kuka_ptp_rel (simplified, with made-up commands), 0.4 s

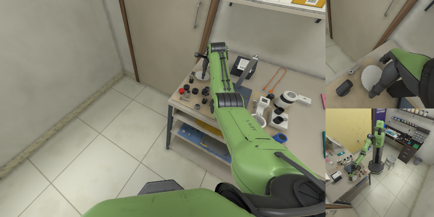R joints 56 14 46 -66 13, 741 -328 52, 0 0 -100, 93 -38 0, 96, tips 15 -10 124, 24 102 125, 6 104 126, -10 41 66. Torso joints 670. Base. Camera 122 -8 574, 57 -6 -82, -11 -99 0

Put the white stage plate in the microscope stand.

PTP_REL {A1 -1.13, A2 -0.26, A3 -0.90, A4 2.08, A5 -0.39}
